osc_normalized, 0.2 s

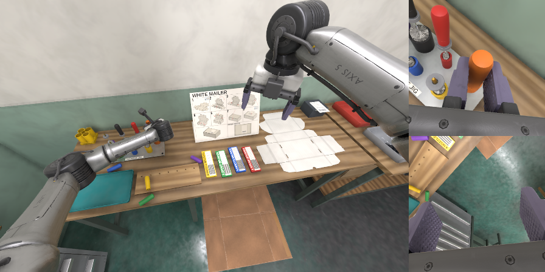R 582 19 491, 0 0 -100, 0 -100 0, 94. L 599 512 189, 32 82 -48, 94 -35 2, 21. Camera 230 33 741, 59 27 -76, 42 -91 0

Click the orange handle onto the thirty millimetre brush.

[0.000, 0.000, 0.000, 0.000, 0.000, 0.000, -1.00, 0.099, 0.096, 0.014, 0.147, -0.030, -0.007, 0.77]
